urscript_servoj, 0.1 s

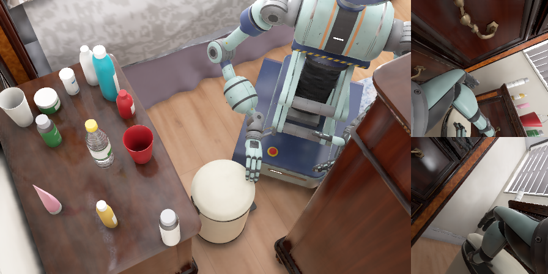R joints 0 35 -47 103 -78 -37 107, 486 -141 400, 73 15 -67, 65 12 75, 63, tips 17 7 124, 21 84 126, 4 84 125, -12 84 122. L joints -5 23 -23 136 16 -34 109, 447 36 654, 34 -94 7, -92 -31 26, 96, tips 15 12 123, 21 -106 124, 4 -106 125, -13 -107 122. Torso joints 60. Camera 1222 -145 2029, -45 -12 -88, -30 95 2
servoj([-0.0084, 0.6125, -0.8168, 1.7996, -1.3594, -0.6381, 1.8702]) # right
rq_move(89) # right
set_thumb([0.017, 0.007, 0.124]) # right
set_index([0.021, 0.084, 0.126]) # right
set_middle([0.004, 0.084, 0.125]) # right
set_ring([-0.012, 0.084, 0.122]) # right
servoj([-0.0904, 0.4022, -0.4060, 2.3686, 0.2791, -0.6014, 1.9048]) # left
rq_move(0) # left
set_thumb([0.015, 0.012, 0.123]) # left
set_index([0.021, -0.106, 0.124]) # left
set_middle([0.004, -0.106, 0.125]) # left
set_ring([-0.013, -0.107, 0.122]) # left
set_torso([0.060])

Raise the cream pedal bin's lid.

servoj([0.0199, 0.6753, -0.7876, 1.9593, -1.0949, -0.6936, 1.6364]) # right
rq_move(98) # right
set_thumb([0.015, 0.010, 0.124]) # right
servoj([-0.0896, 0.4019, -0.4063, 2.3678, 0.2791, -0.6018, 1.9049]) # left
